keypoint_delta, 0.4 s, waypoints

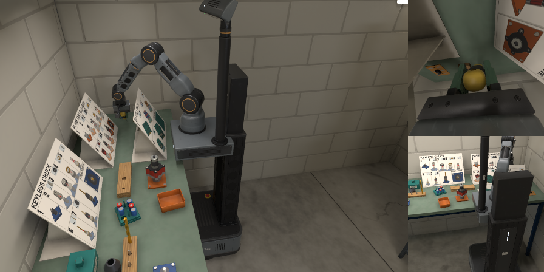R -497 801 1496, -5 95 29, -98 1 -20, 32. Base. Camera 915, 1 54 84, 100 -1 0

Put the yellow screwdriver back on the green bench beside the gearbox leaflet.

R500525499500509461516509464 B500500500
